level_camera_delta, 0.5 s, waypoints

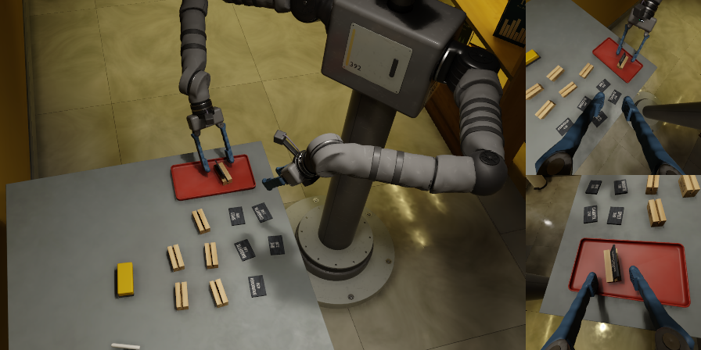R -58 1410 1120, 29 80 -53, -88 0 -48, 63. L 99 1209 915, -40 84 37, 68 0 74, 36. Camera 1443, 4 79 61, 100 -6 0

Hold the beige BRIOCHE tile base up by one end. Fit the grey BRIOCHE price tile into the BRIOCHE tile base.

R481429534500500500500 L500500500
